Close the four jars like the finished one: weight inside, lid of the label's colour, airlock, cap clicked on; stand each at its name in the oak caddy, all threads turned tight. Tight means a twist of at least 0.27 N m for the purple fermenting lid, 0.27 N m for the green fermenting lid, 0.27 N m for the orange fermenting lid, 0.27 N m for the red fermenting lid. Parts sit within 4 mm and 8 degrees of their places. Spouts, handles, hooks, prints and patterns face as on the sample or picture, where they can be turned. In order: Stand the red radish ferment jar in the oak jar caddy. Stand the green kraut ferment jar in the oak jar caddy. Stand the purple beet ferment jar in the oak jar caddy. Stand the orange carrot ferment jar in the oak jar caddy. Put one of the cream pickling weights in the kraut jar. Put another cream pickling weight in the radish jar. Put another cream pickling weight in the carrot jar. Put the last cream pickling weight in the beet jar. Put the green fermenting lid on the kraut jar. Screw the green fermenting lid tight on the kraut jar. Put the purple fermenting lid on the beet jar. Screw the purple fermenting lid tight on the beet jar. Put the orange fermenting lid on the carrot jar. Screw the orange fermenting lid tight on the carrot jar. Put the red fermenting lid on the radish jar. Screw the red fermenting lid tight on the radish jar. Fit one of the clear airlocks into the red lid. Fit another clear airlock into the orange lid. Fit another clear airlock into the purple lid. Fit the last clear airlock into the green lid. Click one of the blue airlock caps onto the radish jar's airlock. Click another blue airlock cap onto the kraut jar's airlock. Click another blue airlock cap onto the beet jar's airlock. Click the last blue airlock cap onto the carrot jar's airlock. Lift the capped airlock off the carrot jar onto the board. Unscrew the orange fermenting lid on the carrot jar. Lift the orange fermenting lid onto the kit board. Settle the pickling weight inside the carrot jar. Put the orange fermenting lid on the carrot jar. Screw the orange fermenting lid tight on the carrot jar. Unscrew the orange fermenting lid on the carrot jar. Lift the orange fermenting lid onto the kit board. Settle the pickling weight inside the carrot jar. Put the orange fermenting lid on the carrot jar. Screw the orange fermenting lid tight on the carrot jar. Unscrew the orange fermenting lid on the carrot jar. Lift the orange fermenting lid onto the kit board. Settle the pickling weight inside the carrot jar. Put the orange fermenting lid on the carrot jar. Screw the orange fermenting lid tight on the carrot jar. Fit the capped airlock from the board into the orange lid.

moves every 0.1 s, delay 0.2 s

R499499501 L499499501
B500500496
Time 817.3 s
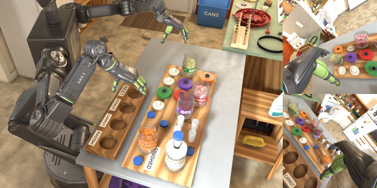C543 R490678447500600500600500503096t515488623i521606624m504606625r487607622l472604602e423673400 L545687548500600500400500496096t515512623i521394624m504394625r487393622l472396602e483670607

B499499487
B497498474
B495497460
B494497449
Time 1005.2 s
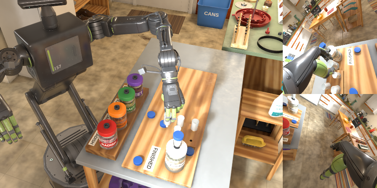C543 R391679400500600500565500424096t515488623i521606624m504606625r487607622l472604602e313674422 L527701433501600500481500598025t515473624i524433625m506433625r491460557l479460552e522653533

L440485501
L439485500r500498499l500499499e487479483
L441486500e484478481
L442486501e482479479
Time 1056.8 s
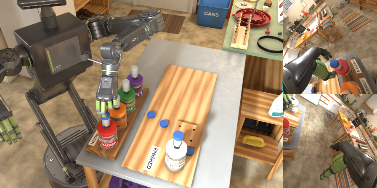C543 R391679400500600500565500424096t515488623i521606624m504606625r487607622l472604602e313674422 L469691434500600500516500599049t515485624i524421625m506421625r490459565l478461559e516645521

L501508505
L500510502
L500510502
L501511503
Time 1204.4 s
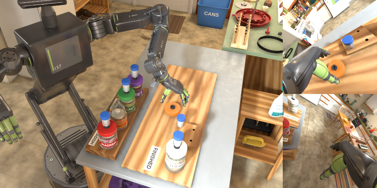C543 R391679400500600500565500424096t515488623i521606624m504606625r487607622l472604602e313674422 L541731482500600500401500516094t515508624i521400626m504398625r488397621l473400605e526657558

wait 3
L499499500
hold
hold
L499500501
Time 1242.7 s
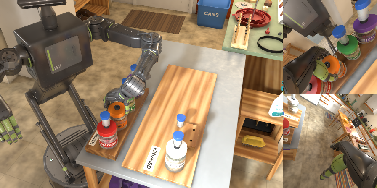C543 R391679400500600500565500424096t515488623i521606624m504606625r487607622l472604602e313674422 L479717459500600500579500439071t516495624i521410626m504406625r487410622l472410609e515668511

L497499503500454500500t500478498i500511500m501510499
L496499502499451500500t500479498i500510500
L496499501499450500500t500480499m500509499e513492539
L497499500499451500500t500481499i499509500e510486538
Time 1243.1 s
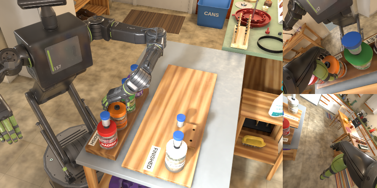C543 R391679400500600500565500424096t515488623i521606624m504606625r487607622l472604602e314675422 L477717459500600501600500497071t515495624i521411626m504407625r487410622l472412609e523667528

L497499499500453500500t500484500i499507500m500508500
L498499498500455500500t500485500m500507500r501502500e501474522
L498499498499458500500t500486500i499506500e495456515
L499499499499463500500t500484499i499507500e490453506
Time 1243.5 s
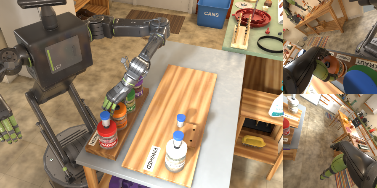C543 R391679400500600500565500424096t515488623i521606624m504606625r487607622l472604602e313674422 L476716459500600501583500556072t515495624i522411626m504407625r487410622l472412609e525663538

L500499499500467500500t500481499i499508500m500508500r500503500
L500500499500468500500
L500500499500467500500t499482500
L501499498500466500500t499484500
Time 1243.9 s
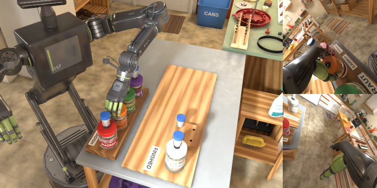C543 R391679400500600500565500424096t515488623i521606624m504606625r487607622l472604602e313674422 L475716458500600500541500591072t516495624i522410625m504407625r488410622l472412609e522646542

L502499497500464500500t499485500i499507501m500508500r500502500
L502500497500459500500t499483499i499508500r500503500
L502500497499454500500t499479498i499510500m500509499e484492462
L502500497499451500500t499475498i499512500
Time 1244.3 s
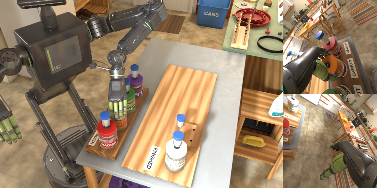C543 R391679400500600500565500424096t515488623i521606624m504606625r487607622l472604602e313674422 L474716457500600501493499600072t516495625i521410625m504407625r488410622l472412609e519642536

L504499497500450500500i499511500r501503500
L504499498500451500500t499479499i499509500m500508500e473495457
L505500499500451500500t499482499i499507500m500507500e473496461
L505499500500451499500t499483500i499506501m500506500r500502500e475501465
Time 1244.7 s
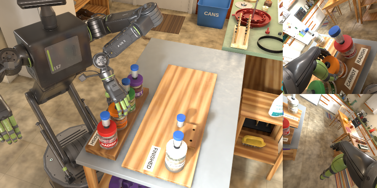C543 R391679400500600500565500424096t515488623i521606624m504606625r487607622l472604602e313674422 L475716455500600500430500571071t516495624i521411625m504407625r487411622l472412609e512639520

L505499501500453499500t499484500i499505500e478505470
L503500501500462500500t499485500i499505500e484506478
L502499502500473500500t499480499i499507500m501507500
L502498502500486500500t499477499i500508500r501503500
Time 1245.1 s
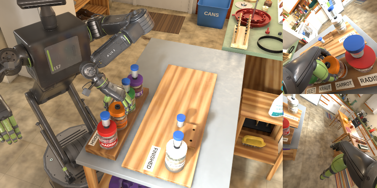C543 R391679400500600500565500424096t515488623i521606624m504606625r487607622l472604602e314674422 L477716454500600500400500508072t515496624i521411626m504408625r487411622l472412609e502639505

L501496502t499478499
L500494502t499479499
L500494501t499480499
L500496501i499507500
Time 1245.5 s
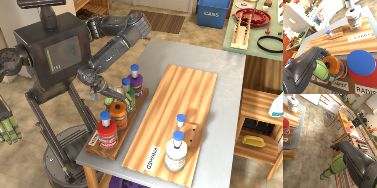C543 R391679400500600500565500424096t515488623i521606624m504606625r487607622l472604602e313674422 L478715454500600500402500482071t515496624i521411626m504407625r488411622l472412609e500640502

Lt499481499r500502500
hold
hold
L501486502
L504473503
